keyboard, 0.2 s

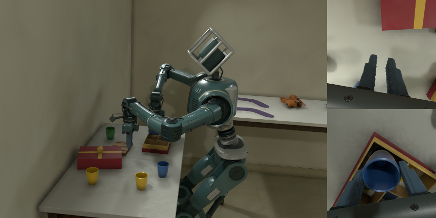R -19 760 1916, 0 100 1, 80 -1 60, 57. L -138 692 1537, 0 100 0, 15 0 99, 17. Base. Camera 829, 1 31 95, 100 -5 0

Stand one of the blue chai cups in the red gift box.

R> f3 x8
